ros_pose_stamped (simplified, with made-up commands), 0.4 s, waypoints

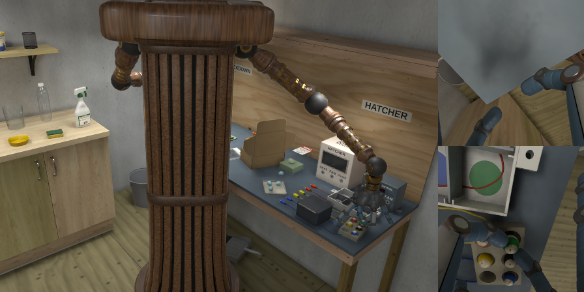R -279 -780 873, 0 0 -100, -100 -1 0, 19, tips 0 -19 162, 127 0 173, 0 19 162, -129 0 171. L 729 88 1019, 0 0 -100, -67 -74 0, 46, tips 0 32 163, 144 0 159, 0 -33 163, -146 0 157. Base. Camera -1605 -21 1858, 91 -7 -42, -6 -100 3
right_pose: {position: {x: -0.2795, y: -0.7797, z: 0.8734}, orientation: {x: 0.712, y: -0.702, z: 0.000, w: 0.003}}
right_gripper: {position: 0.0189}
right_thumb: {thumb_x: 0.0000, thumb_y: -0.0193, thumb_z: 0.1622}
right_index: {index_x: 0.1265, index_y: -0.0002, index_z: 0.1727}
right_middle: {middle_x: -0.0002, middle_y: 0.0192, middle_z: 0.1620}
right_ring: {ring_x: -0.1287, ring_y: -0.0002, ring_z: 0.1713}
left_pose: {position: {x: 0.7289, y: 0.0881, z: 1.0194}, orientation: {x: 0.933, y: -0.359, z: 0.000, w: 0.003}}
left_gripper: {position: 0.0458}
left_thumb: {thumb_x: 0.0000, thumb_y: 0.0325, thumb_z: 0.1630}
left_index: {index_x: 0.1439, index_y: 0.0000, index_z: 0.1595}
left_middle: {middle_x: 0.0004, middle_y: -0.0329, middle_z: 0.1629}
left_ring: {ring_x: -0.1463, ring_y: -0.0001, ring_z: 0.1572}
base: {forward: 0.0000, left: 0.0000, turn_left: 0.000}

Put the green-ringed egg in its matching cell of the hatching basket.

right_pose: {position: {x: -0.2519, y: -0.7968, z: 0.9245}, orientation: {x: 0.703, y: -0.711, z: 0.001, w: -0.002}}
right_gripper: {position: 0.0043}
right_thumb: {thumb_x: 0.0000, thumb_y: -0.0157, thumb_z: 0.1595}
right_index: {index_x: 0.1292, index_y: -0.0002, index_z: 0.1713}
right_middle: {middle_x: -0.0002, middle_y: 0.0117, middle_z: 0.1571}
right_ring: {ring_x: -0.1298, ring_y: 0.0002, ring_z: 0.1706}
left_pose: {position: {x: 0.7293, y: 0.0884, z: 1.0191}, orientation: {x: 0.933, y: -0.359, z: 0.000, w: 0.004}}
left_index: {index_x: 0.1474, index_y: 0.0000, index_z: 0.1561}
left_middle: {middle_x: 0.0004, middle_y: -0.0330, middle_z: 0.1628}
left_ring: {ring_x: -0.1461, ring_y: -0.0001, ring_z: 0.1580}
